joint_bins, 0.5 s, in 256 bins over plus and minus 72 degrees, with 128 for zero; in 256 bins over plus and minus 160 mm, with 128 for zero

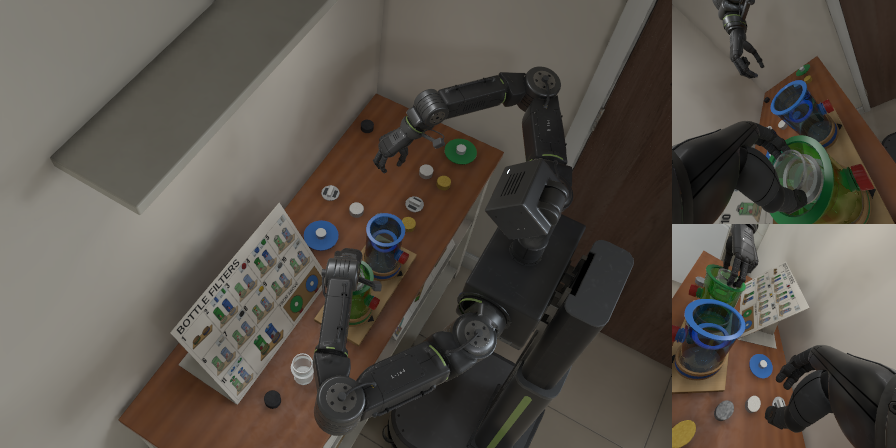R joints 105 66 -95 120 98 -57 3, 463 -178 253, 0 0 -100, 62 78 0, 30, tips 13 18 104, 20 61 105, 5 60 105, -8 34 55, -18 32 50. L joints 104 66 -102 132 97 -50 -3, 394 131 207, -1 0 -100, -38 92 0, 45, tips 13 -9 104, 20 -67 106, 5 -67 106, -9 -36 47, -18 -35 43. Torso joints 706. Base. Camera 21 826 1704, 28 -45 -85, -85 -53 0

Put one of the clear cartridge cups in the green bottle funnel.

128 128 128 128 128 128 128 95 128 128 128 128 128 128 128 128 128 128 128 128 128 128 128 128 128 128 128 128 128 128 175 128 133 128 128 124 128 128 123 128 128 128 128 128 128 129 128 128 128 128
